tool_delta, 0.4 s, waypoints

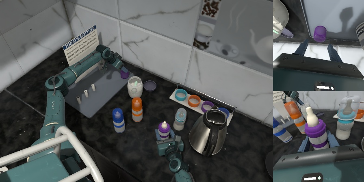R 108 929 527, -20 26 94, 98 0 21, 53. L -106 910 945, 39 86 32, -65 1 76, 66. Base. Camera 998, -2 77 64, 100 2 0

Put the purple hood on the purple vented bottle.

R500501500500500500493 L503500510500500501500 B500500500
